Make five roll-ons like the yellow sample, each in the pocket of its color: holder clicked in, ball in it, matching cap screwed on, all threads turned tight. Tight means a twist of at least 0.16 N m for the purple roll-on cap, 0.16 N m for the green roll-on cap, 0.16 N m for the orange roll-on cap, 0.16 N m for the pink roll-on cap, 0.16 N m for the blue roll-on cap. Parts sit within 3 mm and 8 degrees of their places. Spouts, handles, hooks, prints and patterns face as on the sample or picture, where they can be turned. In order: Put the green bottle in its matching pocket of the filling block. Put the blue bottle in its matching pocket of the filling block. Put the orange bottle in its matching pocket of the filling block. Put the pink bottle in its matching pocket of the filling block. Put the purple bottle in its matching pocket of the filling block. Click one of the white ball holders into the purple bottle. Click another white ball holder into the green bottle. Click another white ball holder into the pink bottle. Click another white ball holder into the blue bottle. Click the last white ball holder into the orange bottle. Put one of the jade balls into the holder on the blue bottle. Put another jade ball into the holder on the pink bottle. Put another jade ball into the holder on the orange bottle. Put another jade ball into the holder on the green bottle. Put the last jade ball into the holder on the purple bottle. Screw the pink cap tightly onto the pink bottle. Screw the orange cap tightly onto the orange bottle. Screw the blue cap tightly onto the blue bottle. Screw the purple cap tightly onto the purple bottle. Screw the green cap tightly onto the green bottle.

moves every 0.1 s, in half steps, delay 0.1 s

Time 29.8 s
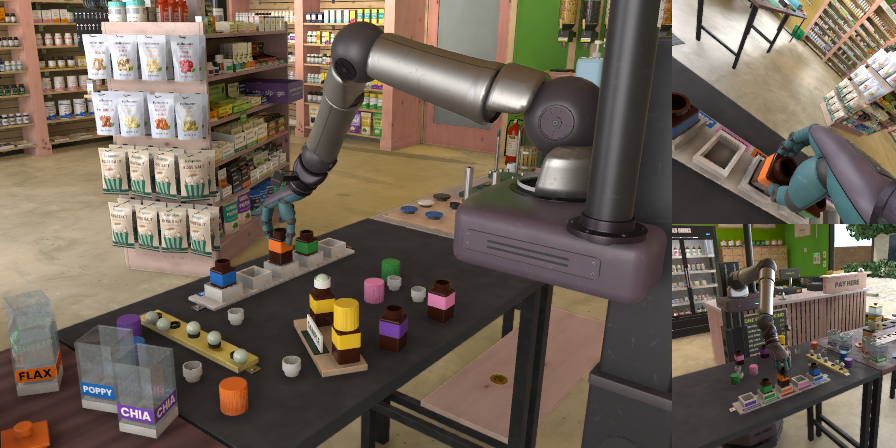C518 R468625606500600500424500565036t515519624i524570626m506570625r490542556l478542551e512517526

R503530500
R503518500
hold
hold
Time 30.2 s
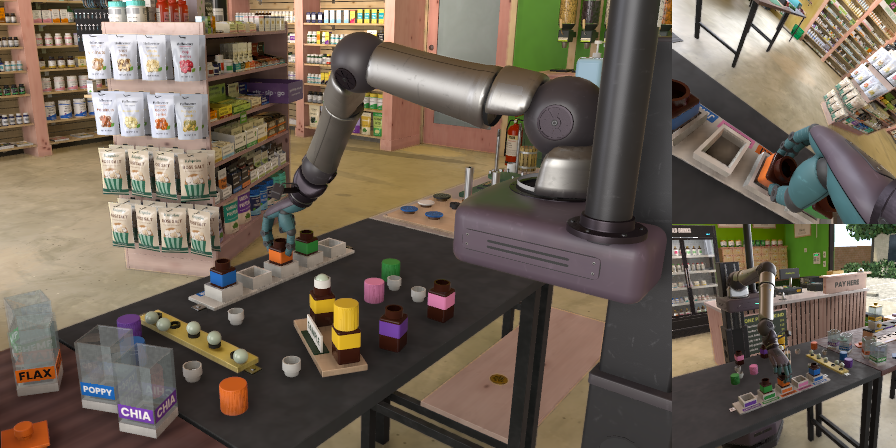C518 R468631606500600500424500565036t515519624i524570626m506570625r490542556l478542551e512520528

hold
R503500500t501512498i499494499m500495499
R503492500t500499500i500499500m500499500
R504466498500506500500t500498500i500502500m500502500
R507436495500514500500t500496500i500504500m500504500
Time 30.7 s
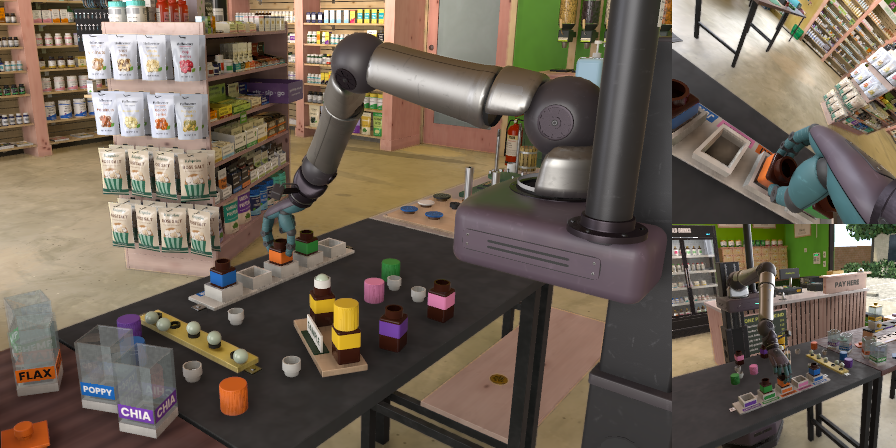C518 R468631606500600500424500565038t515517624i524571626m507571626r490542556l478542551e512520528

R519408487500526500500t500491500i500513500m500512500r500499502l500499501
R535400477500536500500m500511500r500497503l501497503
R561424460500542500500t500496500r500499506l500499504
R584454445500546500500i499502500r500499504l500499503
